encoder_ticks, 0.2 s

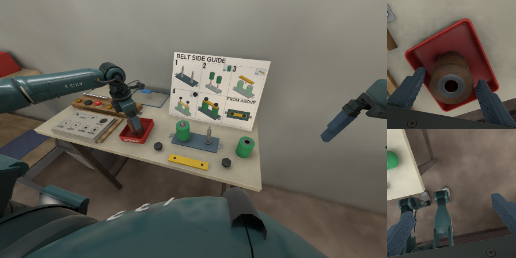R joints 119 63 -96 116 -69 102 -125, 373 -266 247, -1 0 -100, 0 -100 0, 110. L joints 90 70 -97 98 -91 83 -7, 450 391 69, 1 -1 -100, -57 -82 0, 73. Torso joints 390. Base. Head 16 46. Camera 107 22 469, 67 19 -72, 27 -96 0
3397,2761,954,3371,1260,3205,626,110,3074,2843,945,3158,1014,2988,1970,73,390,0,0,2048,2229,2572

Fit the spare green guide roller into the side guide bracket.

3397,2761,954,3371,1260,3205,626,110,3119,2841,978,3170,1040,3061,1983,73,390,0,0,2048,2228,2571
